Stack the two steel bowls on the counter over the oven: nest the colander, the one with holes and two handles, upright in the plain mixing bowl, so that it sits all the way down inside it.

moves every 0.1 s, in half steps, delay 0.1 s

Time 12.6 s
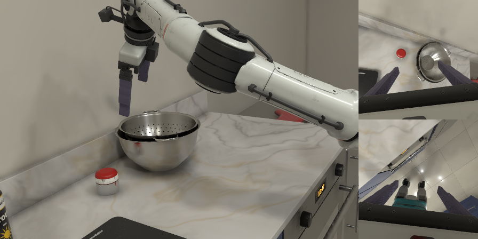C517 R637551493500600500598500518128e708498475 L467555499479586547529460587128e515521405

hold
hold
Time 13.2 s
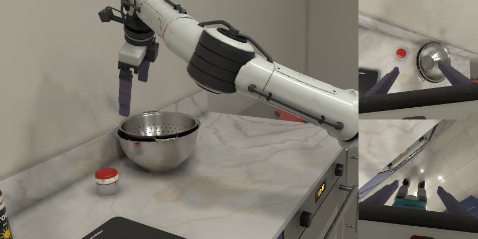C517 R637551493500600500598500518128e708498475 L467555499479586547529460587128e515521405

hold
hold
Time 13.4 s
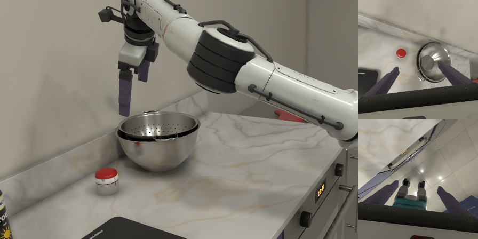C517 R637551493500600500598500518128e708498475 L467555499479586547529460587128e515521405

hold
hold
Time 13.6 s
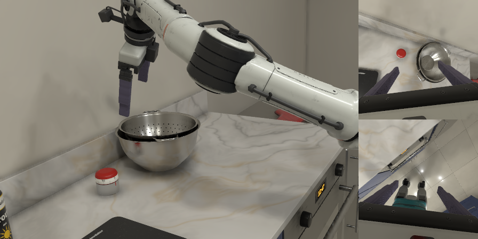C517 R637551493500600500598500518128e708498475 L467555499479586547529460587128e515521405

hold
hold
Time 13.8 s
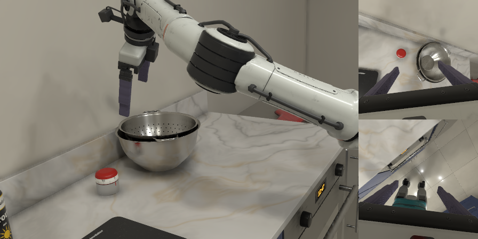C517 R637551493500600500598500518128e708498475 L467555499479586547529460587128e515521405

hold
hold
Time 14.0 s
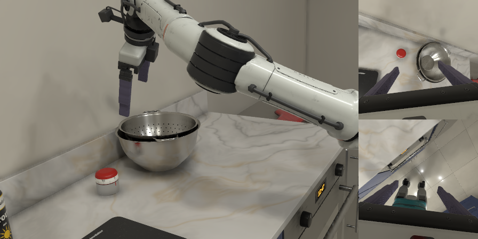C517 R637551493500600500598500518128e708498475 L467555499479586547529460587128e515521405

done
